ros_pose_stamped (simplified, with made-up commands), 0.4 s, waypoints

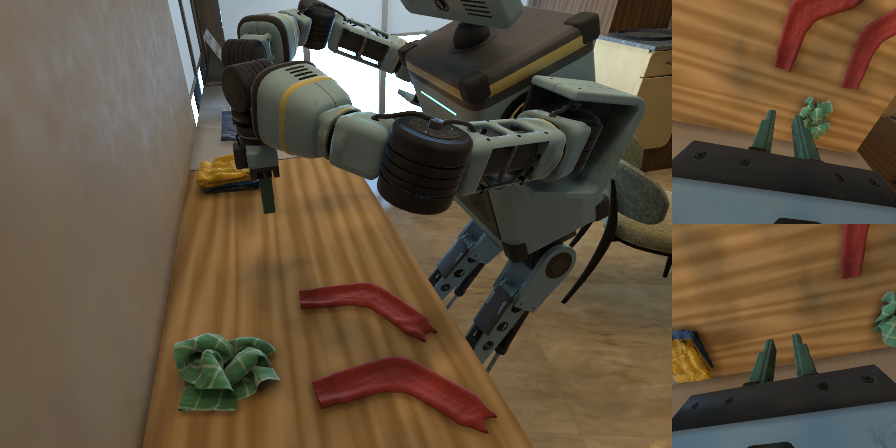R 539 -93 1069, 0 0 -100, 0 100 0, 24. L 540 137 1071, 1 0 -100, 0 100 0, 24. Base. Camera 555 804 1445, -17 -82 -55, -97 23 -4
right_pose: {position: {x: 0.5391, y: -0.0930, z: 1.0686}, orientation: {x: 0.001, y: 1.000, z: -0.001, w: 0.001}}
right_gripper: {position: 0.0241}
left_pose: {position: {x: 0.5398, y: 0.1374, z: 1.0713}, orientation: {x: 0.002, y: 1.000, z: 0.000, w: 0.003}}
left_gripper: {position: 0.0241}
base: {forward: 0.0000, left: 0.0000, turn_left: 0.000}

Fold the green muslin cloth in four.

right_pose: {position: {x: 0.5389, y: -0.0929, z: 1.0683}, orientation: {x: 0.001, y: 1.000, z: -0.001, w: 0.001}}
left_pose: {position: {x: 0.5397, y: 0.1377, z: 1.0712}, orientation: {x: 0.002, y: 1.000, z: 0.000, w: 0.002}}
base: {forward: -0.0004, left: 0.0640, turn_left: 0.000}
